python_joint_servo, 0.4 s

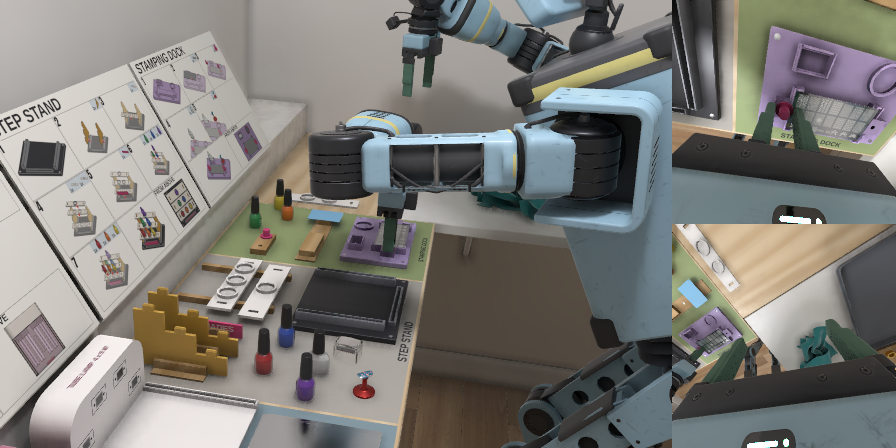R joints 119 46 -66 92 92 -115 47, 528 -290 264, -1 0 -100, 0 -100 0, 110. L joints 112 27 -97 115 -100 83 -74, 414 75 39, 1 0 -100, 30 -95 1, 25. Torso joints 393. Base. Camera -77 1273 622, 42 -82 -39, -88 -47 5
right.servo_j([2.078, 0.804, -1.149, 1.610, 1.611, -2.010, 0.820])
right.gripper.move(0.110)
left.servo_j([1.954, 0.480, -1.700, 2.004, -1.737, 1.447, -1.297])
left.gripper.move(0.025)
torso.move(0.393)
base.move(0.000, 0.000, 0.000)

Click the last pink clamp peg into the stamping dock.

right.servo_j([2.077, 0.803, -1.150, 1.609, 1.610, -2.009, 0.820])
left.servo_j([1.985, 0.490, -1.669, 1.957, -1.688, 1.469, -1.362])
left.gripper.move(0.030)
